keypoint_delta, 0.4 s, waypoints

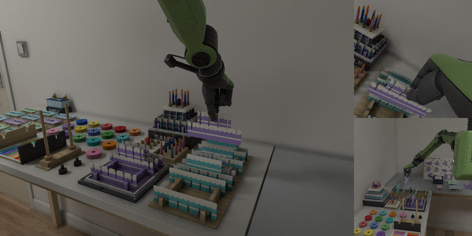R 100 189 640, 3 99 11, 54 -11 84, 0, tips 15 41 124, 16 54 126, 7 44 66, -10 41 59. Base. Camera 367, 0 29 96, 100 0 0

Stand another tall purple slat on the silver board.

R498457499499500494504499501t501507498i501493498m500500500r500499500 B500500500
